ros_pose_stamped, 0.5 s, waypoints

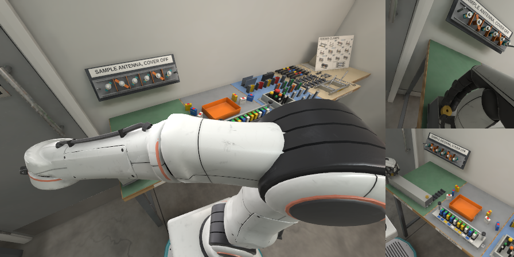R 389 321 107, 3 1 -100, 96 -28 2, 17, tips 23 46 176, 34 84 179, 9 85 177, -14 60 79, -31 60 72. Base. Camera 17 132 611, 67 -23 -71, -32 -95 0
pose: {position: {x: 0.3888, y: 0.3208, z: 0.1070}, orientation: {x: 0.800, y: 0.599, z: 0.014, w: 0.004}}
gripper: {position: 0.0169}
thumb: {thumb_x: 0.0227, thumb_y: 0.0462, thumb_z: 0.1762}
index: {index_x: 0.0339, index_y: 0.0841, index_z: 0.1786}
middle: {middle_x: 0.0089, middle_y: 0.0846, middle_z: 0.1772}
ring: {ring_x: -0.0142, ring_y: 0.0602, ring_z: 0.0795}
little: {little_x: -0.0312, little_y: 0.0598, little_z: 0.0724}
base: {forward: 0.0000, left: 0.0000, turn_left: 0.000}

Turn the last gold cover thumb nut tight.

pose: {position: {x: 0.3907, y: 0.3202, z: 0.1070}, orientation: {x: 0.992, y: 0.125, z: 0.007, w: 0.010}}
gripper: {position: 0.0030}
thumb: {thumb_x: 0.0212, thumb_y: 0.0548, thumb_z: 0.1732}
index: {index_x: 0.0327, index_y: 0.0780, index_z: 0.1766}
middle: {middle_x: 0.0088, middle_y: 0.0823, middle_z: 0.1764}
ring: {ring_x: -0.0143, ring_y: 0.0609, ring_z: 0.0793}
little: {little_x: -0.0301, little_y: 0.0588, little_z: 0.0728}
base: {forward: -0.0001, left: -0.0005, turn_left: 0.000}
